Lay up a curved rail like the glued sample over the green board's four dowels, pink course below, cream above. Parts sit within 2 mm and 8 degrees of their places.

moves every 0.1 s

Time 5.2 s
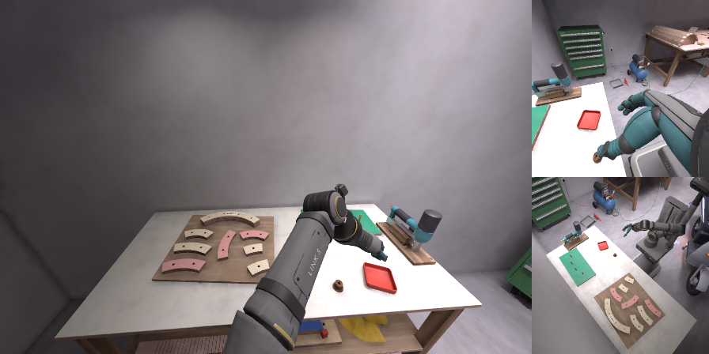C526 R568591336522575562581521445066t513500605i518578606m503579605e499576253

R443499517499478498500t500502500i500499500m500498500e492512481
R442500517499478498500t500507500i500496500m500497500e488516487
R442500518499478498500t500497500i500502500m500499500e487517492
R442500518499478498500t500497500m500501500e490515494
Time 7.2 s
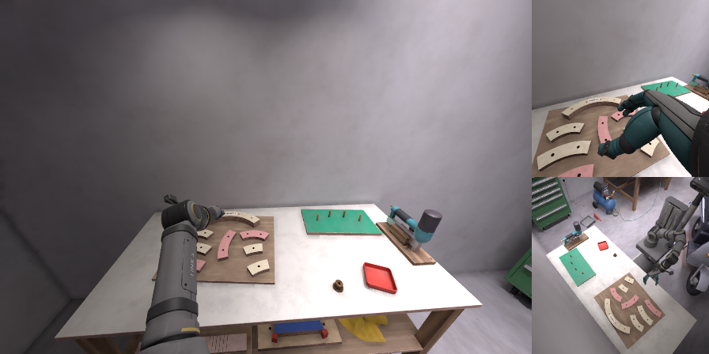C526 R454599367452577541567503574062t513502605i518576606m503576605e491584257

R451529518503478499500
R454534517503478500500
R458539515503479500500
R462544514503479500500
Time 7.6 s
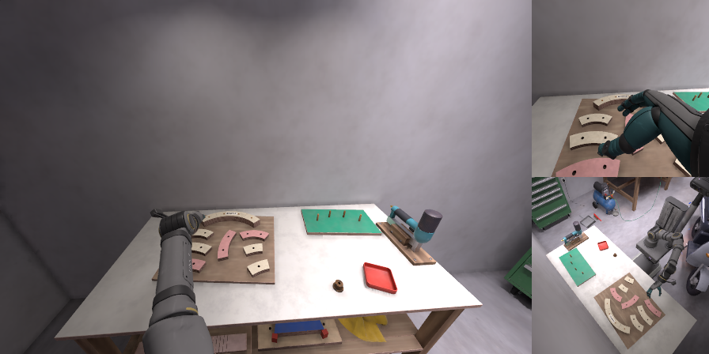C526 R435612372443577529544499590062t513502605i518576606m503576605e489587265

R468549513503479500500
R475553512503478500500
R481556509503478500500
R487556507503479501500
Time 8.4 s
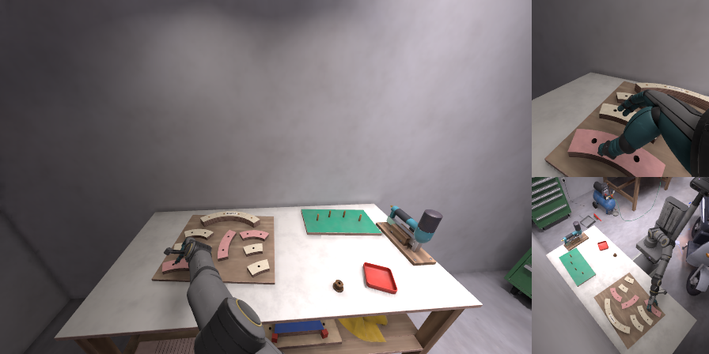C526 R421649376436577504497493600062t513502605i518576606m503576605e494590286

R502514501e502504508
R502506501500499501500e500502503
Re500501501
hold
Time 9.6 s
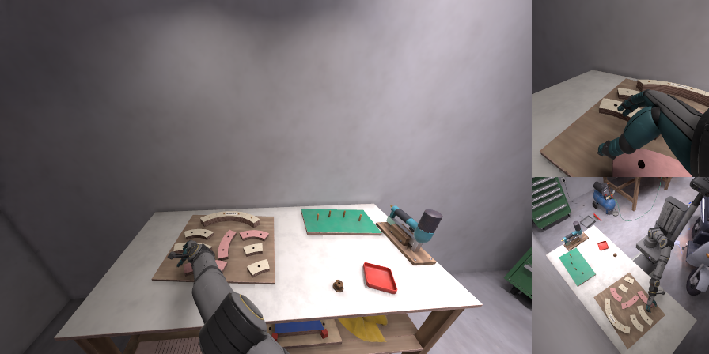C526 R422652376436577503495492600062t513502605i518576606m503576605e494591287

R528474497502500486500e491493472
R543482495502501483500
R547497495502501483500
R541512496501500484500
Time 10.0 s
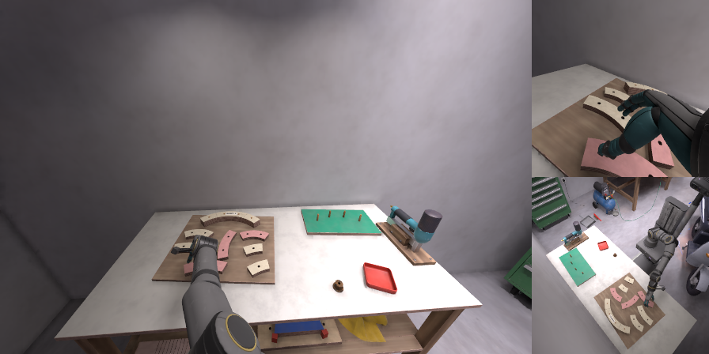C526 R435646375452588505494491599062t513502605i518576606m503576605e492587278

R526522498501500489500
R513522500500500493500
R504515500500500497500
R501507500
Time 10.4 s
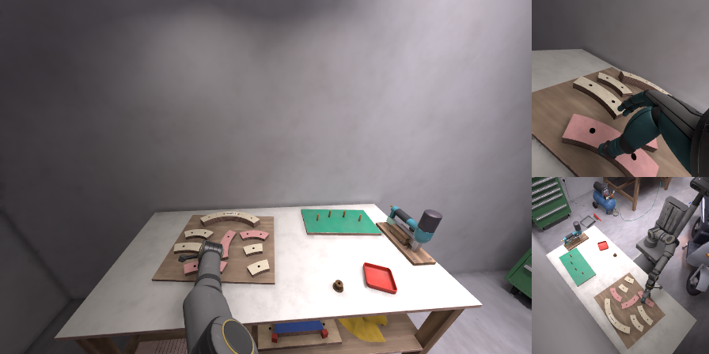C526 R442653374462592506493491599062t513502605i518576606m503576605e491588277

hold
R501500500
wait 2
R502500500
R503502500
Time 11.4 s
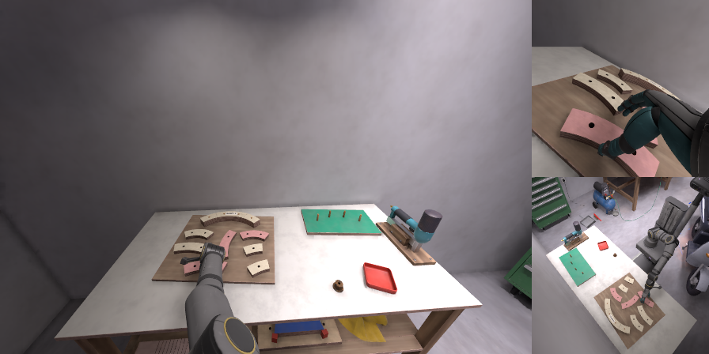C526 R443656374462592506493491599062t513502605i518576606m503576605e492588277

R505503500
R504503500
R503504500
R502505500
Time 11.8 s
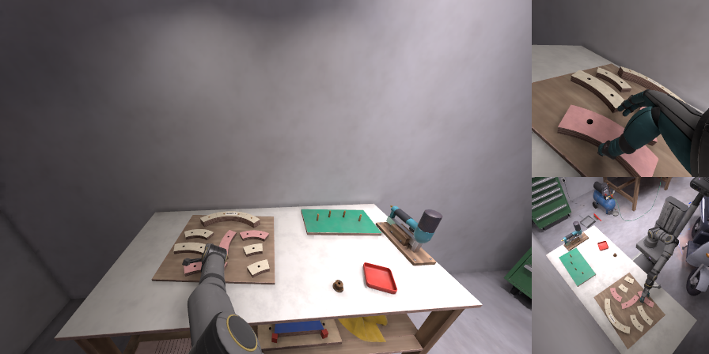C526 R444657374462592506493491599062t513502605i518576606m503576605e492587278

R501505500
R501505500
R501505501e497505499
R501505501t500502500i500499500m500497500e496506499
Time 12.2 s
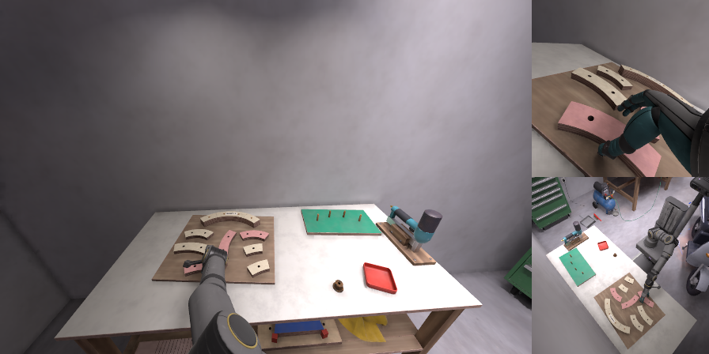C526 R445659374462592506493491599062t513502605i518576606m503576605e492588278

R500505500t500504500i500497500m500495500e496506499
R501506500t500504500i500497500
R501505500t500504500i500496500
R501504501t500502500i500499500e497504499
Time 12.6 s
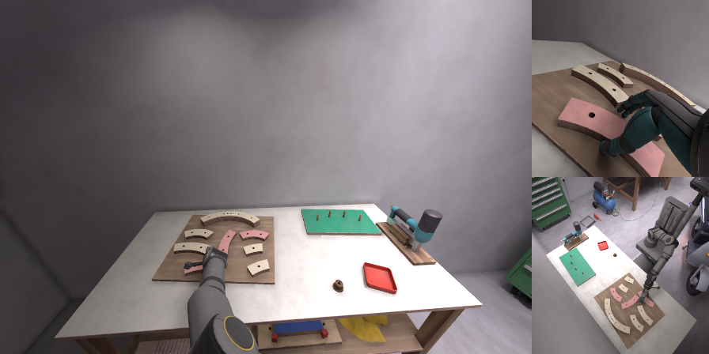C526 R445661374462592506493491599054t513506605i518573606m504572605e491589278

R501504500t500512500i500493500m500496500e496506498
R500504500t500501500i500500499m500499500e495507497
R501504500t500509499i500494499m500496499
R501503500t500495500i500502500m500501500
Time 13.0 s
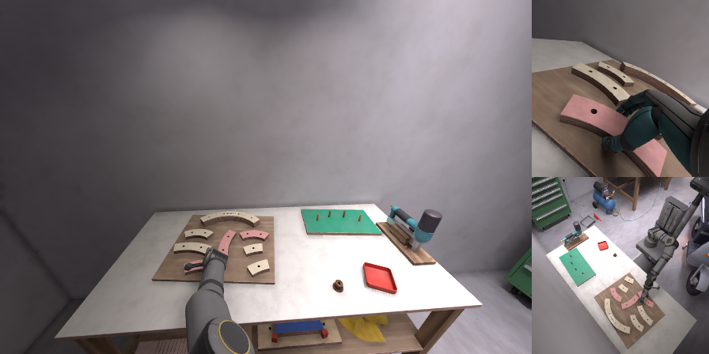C526 R445662374462592506493491599046t513511605i518570605m504570605e490591278

R501500500m500502500
R500499501t499493499
Rt498493499
hold
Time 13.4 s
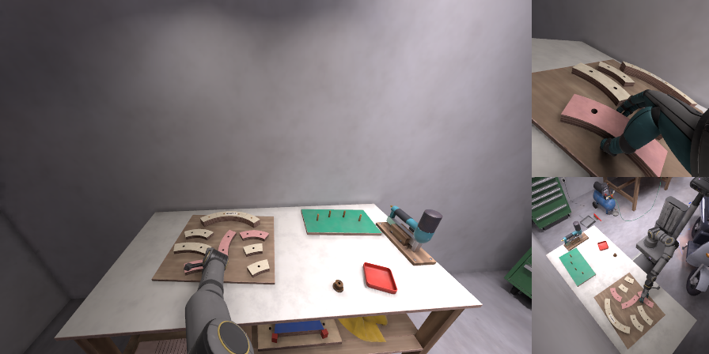C526 R444662374462592506493491599051t513507604i518571605m504571605e490591278

Rt499497500
Rt500500501
Rt500502501i500499500m500499500
Rt500504500
R501501501t501512500i500494500m500497500
Rt501522497i500487499m500494499
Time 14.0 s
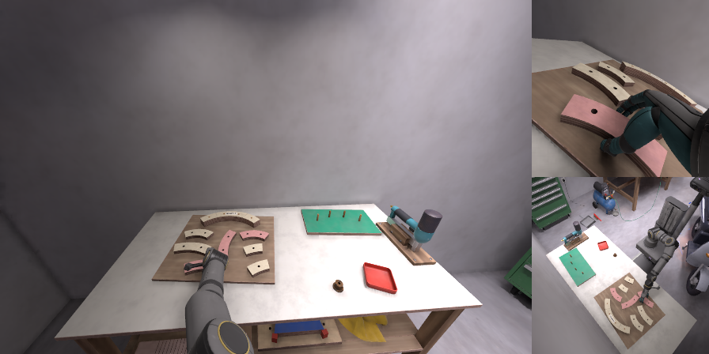C526 R444662374462592506493491599048t513509604i518569605m504570605e490591278

Rt502530493i500481496m500489498
R501500500t499497500i500501500m500500501
Rt499499500i500499500m500501501
Rt500511498i499491499m500497499
Rt501524495i499483497m500492498
Rt502531491i499479495m500490497
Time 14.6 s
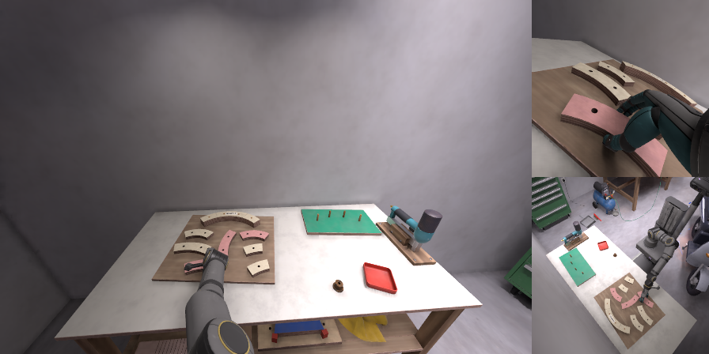C526 R445663374462592506493491599038t513515604i518566605m503566605e490591278

Rm500491498
R501497501i500479495m500490498
R501492501
R501480501
R501468500
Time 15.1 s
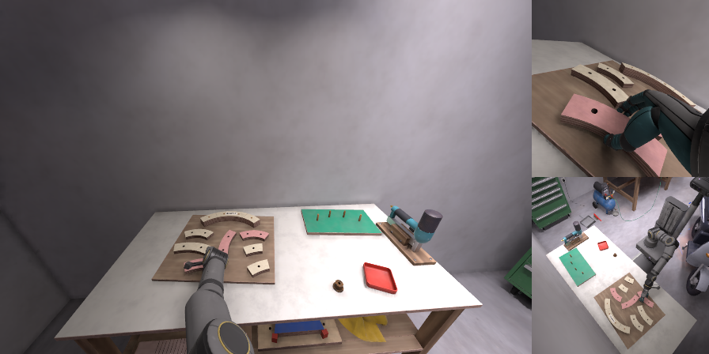C526 R445660374462592506493491599038t512515604i518566605m503566605e490590277

R500460500
R501459500
R501469500
R501483500
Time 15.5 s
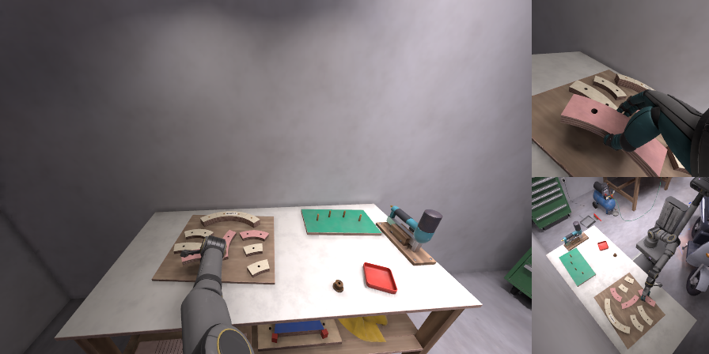C526 R445646374462592506493491599038t512515604i518566605m503566605e491587273

Rt504530490
hold
hold
B500499500
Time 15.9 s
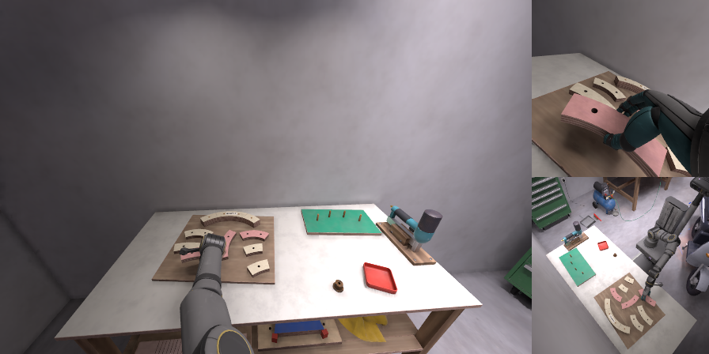C526 R445645374462592506493491599037t513516604i518566605m503566605e491587273

B501493500
B503483500
B504472500
B506462500
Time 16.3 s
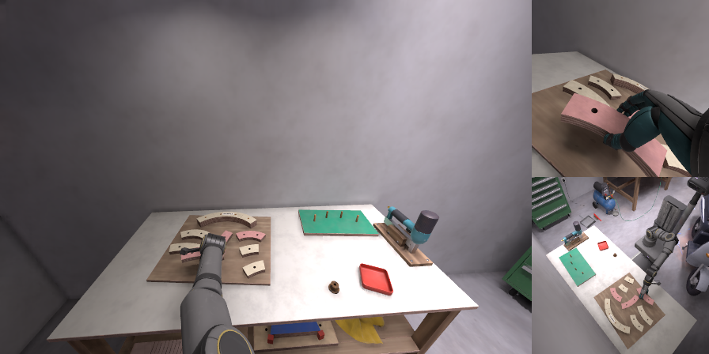C526 R445645374462592506493491599037t513516604i518566605m503566605e492587273

B507454500
B508446500
B509440500
B510436500
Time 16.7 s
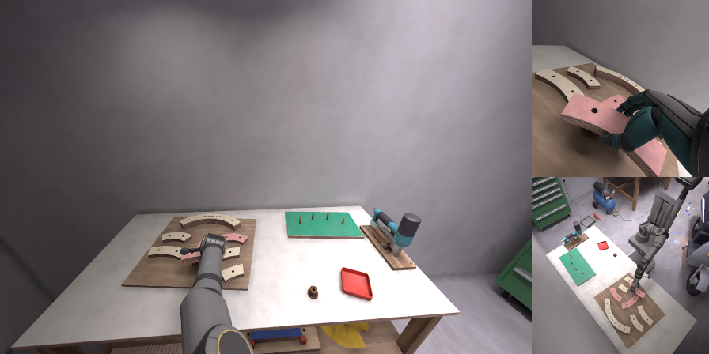C526 R445645374462592506493491599037t513516604i518566605m503566605e491587273

B511434500
B510434500
B510435500
B510438500
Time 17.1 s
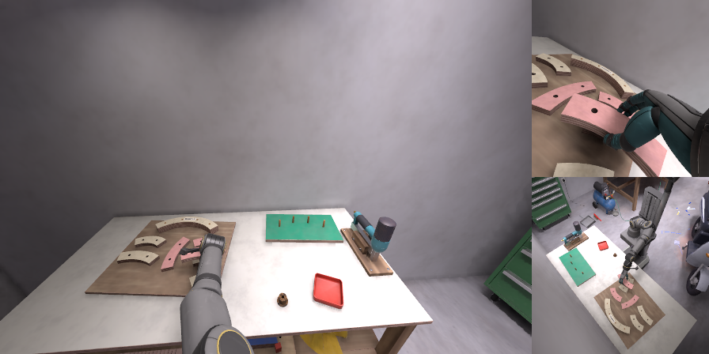C526 R445645374462592506493491599037t513516604i518566605m503566605e491587273

B509443500
B508449500
B506457500
B505467500
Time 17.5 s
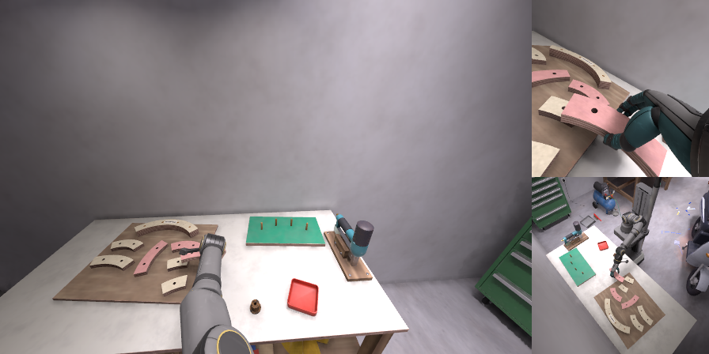C526 R444645374462592506493491599037t513516604i518566605m503566605e493587274

B504477500
B502488500
hold
hold
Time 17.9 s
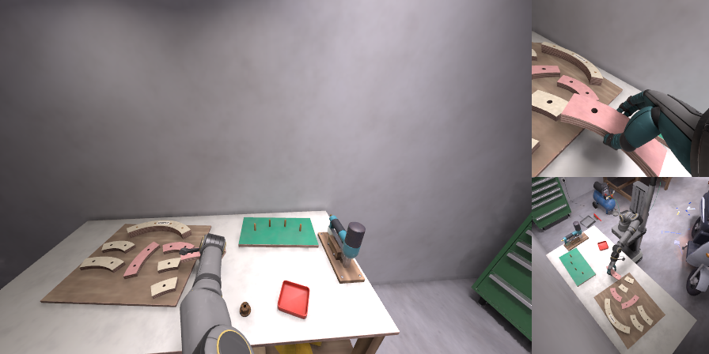C526 R444645374462592506493491599037t513516604i518566605m503566605e491587273

hold
hold
R509494505500501500500
R518489510500503500500
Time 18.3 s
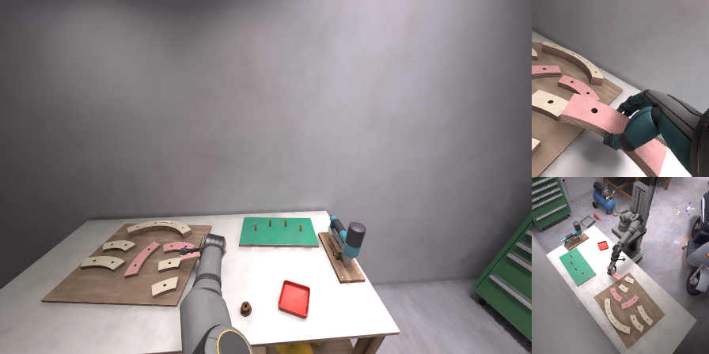C526 R445644374462592506493491599037t513516604i518566605m503566605e491587273

R532489518500505500500
R542493524499506500500
R550497528499506500500
R552499530499507500500
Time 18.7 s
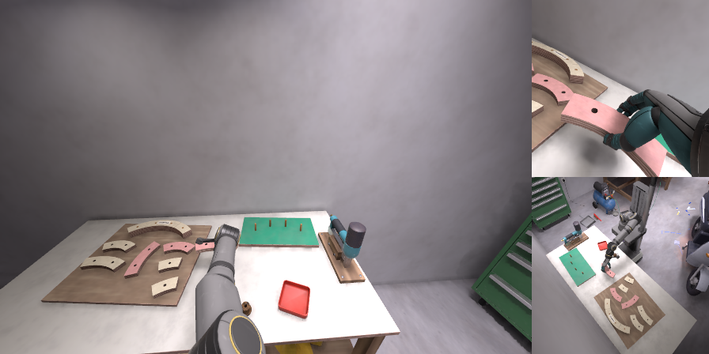C526 R459642383463592508500491600037t513516604i518566605m503566605e494584278

R553499530500507500500t505530490i498479495m501491498
R553499530500507500500
R553499530500507500500
R553500530500507500500
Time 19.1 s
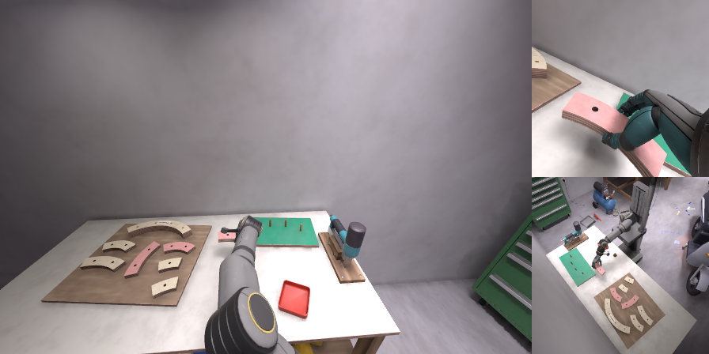C526 R478642394464592511509492599037t515516604i517566605m504565605e499584286

R553500530500507500500
R554500530500507499500t501530490
R553499530500507500500
R553499530500507500500
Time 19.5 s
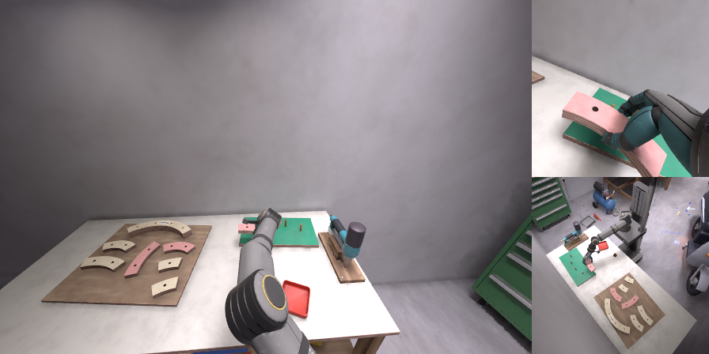C526 R498642405465593514517492598037t515516604i517566605m504565605e504586297

R553499530500508500500
R553499530500508500500
R553499529500507500500
R553499529500507500500t500530490m500492499
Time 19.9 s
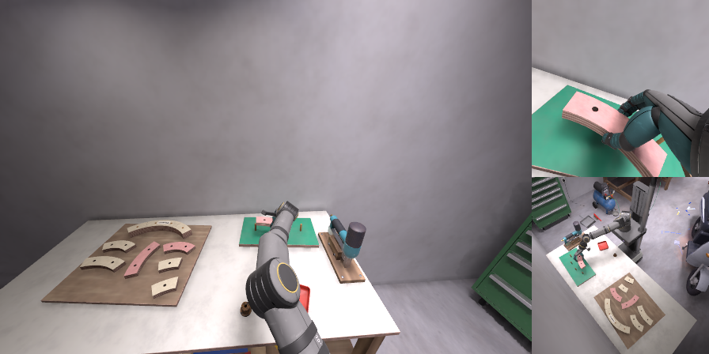C526 R517642417467593516527493596037t515516604i517566605m504565605e512591307

R552500529500507500500
R550502529500507500500
R545506526500506500500
R537511521500505500500
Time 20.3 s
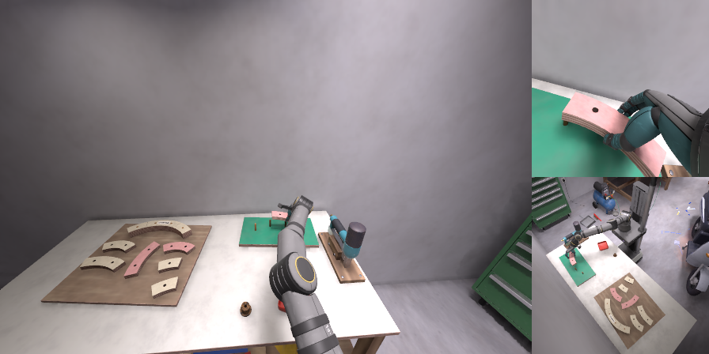C526 R535643428468593518535494594037t513516604i517566605m503566606e524600318

R524515513500504500500
R513516507501503500500
R505511503
hold
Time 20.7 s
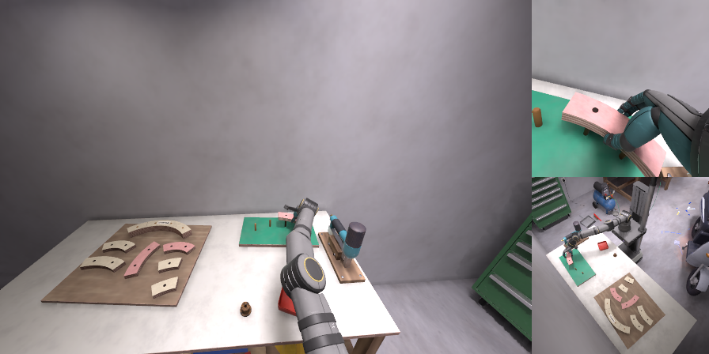C526 R542648431469593520539493592037t513516604i517566605m503566606e529605321

hold
hold
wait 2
R500499499
hold
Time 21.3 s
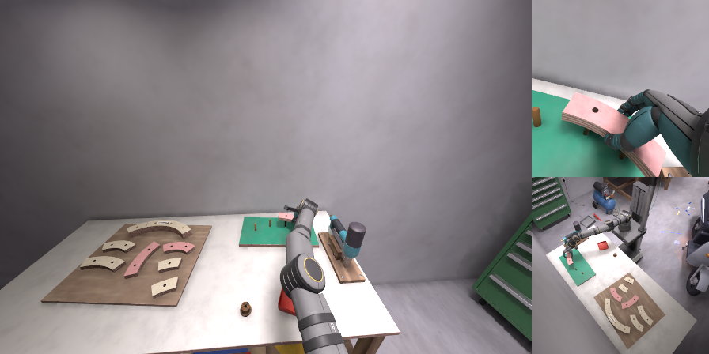C526 R542649431469593520539493592037t513516604i517566605m503566606e529605321

hold
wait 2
R500500499500499500500
R500501499499499499500
R500502499499499498500
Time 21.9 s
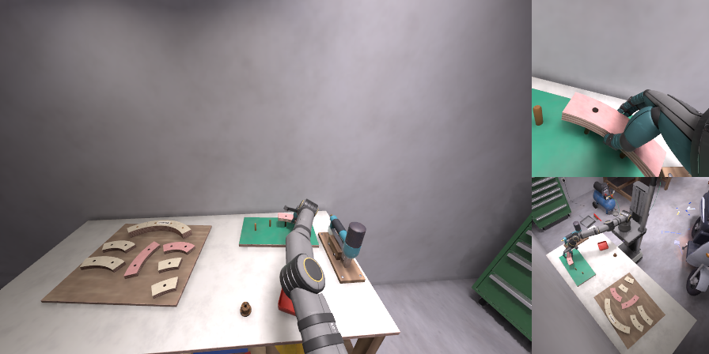C526 R542649431470593519538493592037t513516604i517566605m503566606e529605321

R500503499500499498500
R500503499
R500503499
R500503500
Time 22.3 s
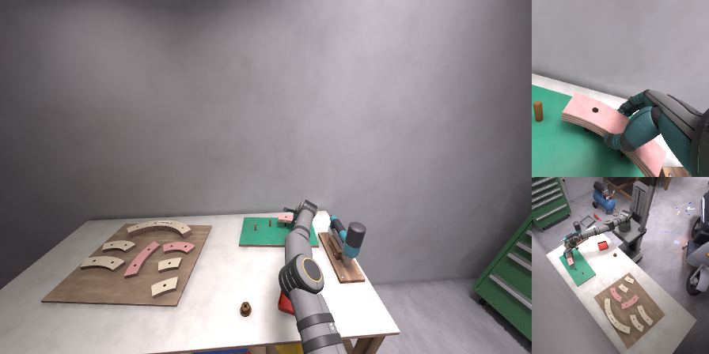C526 R542650431471594519537492593037t513516604i517566605m503566606e528605321

R500504500
R501504500
R501505500
R500506500
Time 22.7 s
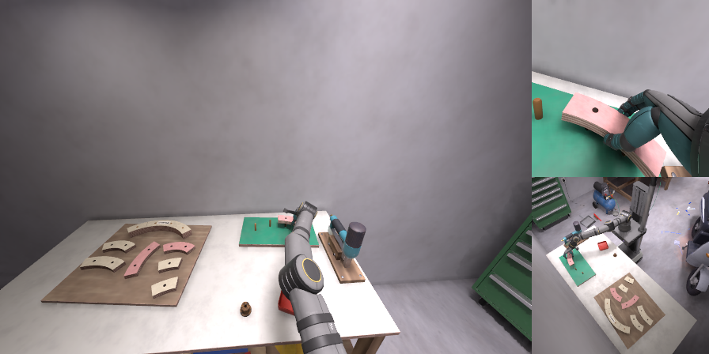C526 R542652431471594519537492593037t513516604i517566605m503566606e528606321

R500506499
R500506499
R501506500
R501506500
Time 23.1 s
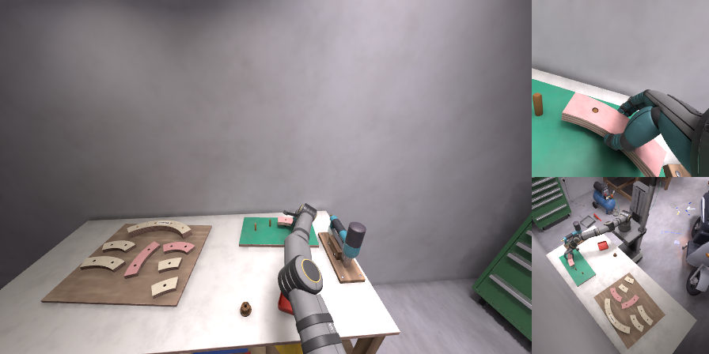C526 R542654431471594519537493593037t513516604i517566605m503566606e528607321

R501506500
R500506499
R500506500
R500506500
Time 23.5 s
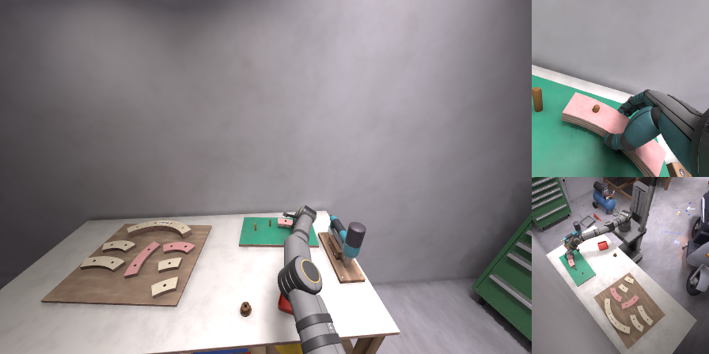C526 R542657431471594519537492593037t513516604i517566605m503566606e528607321

R501506500
R501506500
R500506500
R500506499
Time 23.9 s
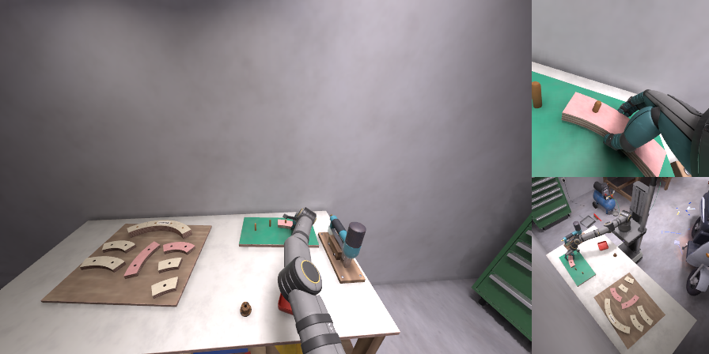C526 R542660431471594519537493593037t513516604i517566605m503566606e528609322

R500506499
R501504500
R501502500
R501501500
Rt501530490i501479495m501491498
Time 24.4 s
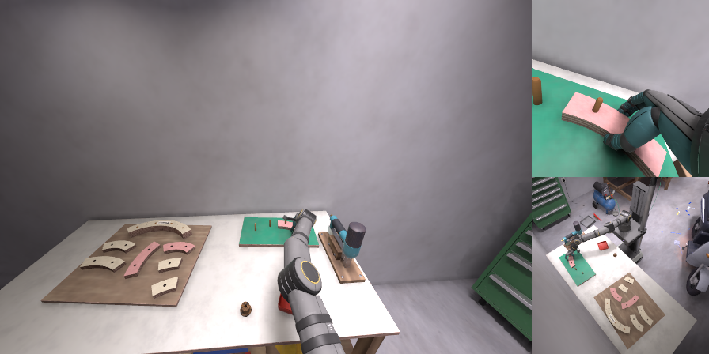C526 R542661431471594519537492593037t513516604i517566605m503566606e528609322

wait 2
R500501500t500516496i499489498m500495499
Rt499500500i499500500m499500500
Rt500499500i499501500m500501500
Rt500499500i499501500m500502500
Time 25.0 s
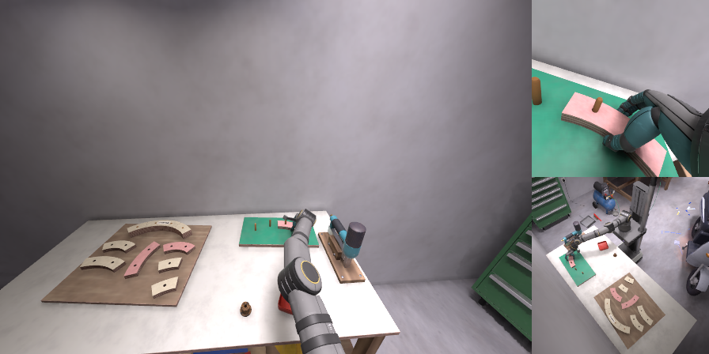C526 R542661431471594519537492593042t513514604i517568605m503568606e528609322

Rt500498500i500502500m500502500
Rt500497500i500502500m500503500
Rt500489500i500508500m500507500
Rt500486500i500508500m500507500
Rt499486500i500505500m500503500
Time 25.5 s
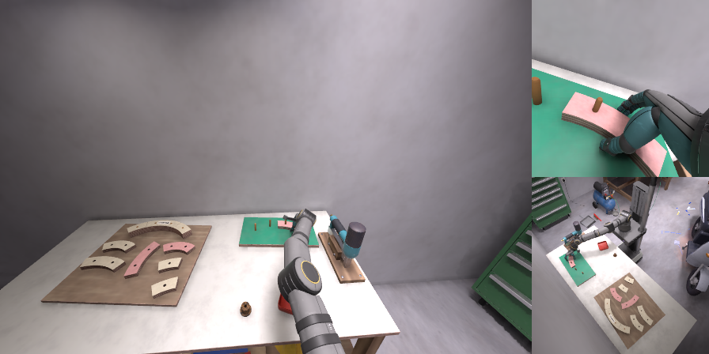C526 R542661431471594519537493593057t514505605i517576605m503575606e528609322

Rt499489499i500499500
Ri500498500
Rt498496499
R500500500t498499500
Rt498500500
R500497500t498501500
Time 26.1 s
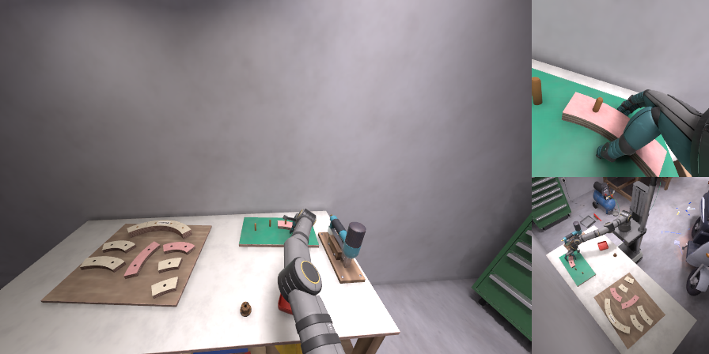C526 R541661431471594519537493593063t513499604i517575605m503575606e528609322

R501493500t498502500
R501482500t499503500
R500468500t501504501
R500458500
